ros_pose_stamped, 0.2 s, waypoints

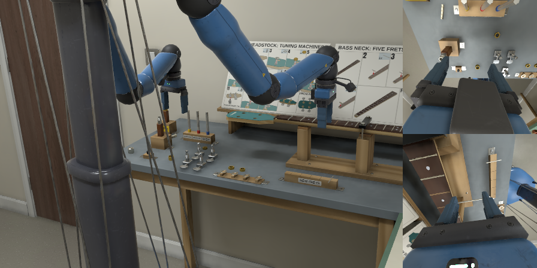R 621 -290 196, 0 0 -100, -98 -18 0, 55. L 531 327 178, 0 0 -100, 0 -100 0, 94. Base. Camera -866 -1021 734, 71 62 -33, 64 -77 -6
right_pose: {position: {x: 0.6213, y: -0.2899, z: 0.1957}, orientation: {x: 0.769, y: -0.639, z: -0.002, w: 0.000}}
right_gripper: {position: 0.0552}
left_pose: {position: {x: 0.5308, y: 0.3274, z: 0.1785}, orientation: {x: -1.000, y: 0.000, z: 0.000, w: 0.000}}
left_gripper: {position: 0.0940}
base: {forward: 0.0000, left: 0.0000, turn_left: 0.000}

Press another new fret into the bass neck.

right_pose: {position: {x: 0.6589, y: -0.2737, z: 0.2004}, orientation: {x: 0.769, y: -0.639, z: -0.001, w: -0.001}}
right_gripper: {position: 0.0442}
left_pose: {position: {x: 0.5311, y: 0.3276, z: 0.1782}, orientation: {x: -1.000, y: 0.000, z: 0.000, w: 0.000}}
base: {forward: 0.0002, left: 0.0000, turn_left: 0.000}
